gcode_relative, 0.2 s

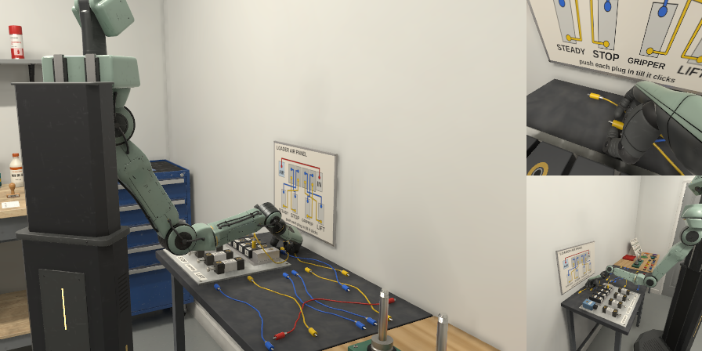R 641 -374 -9, 37 31 -88, 65 -76 0, 11, tips 22 35 129, 23 77 131, 8 52 89, -13 48 80. Base. Camera -1187 -768 651, 95 24 -19, 25 -97 0

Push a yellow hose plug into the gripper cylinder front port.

G91 G1 X0.0 Y0.0 Z0.0 A0.0 B0.0 C0.0 S11.3
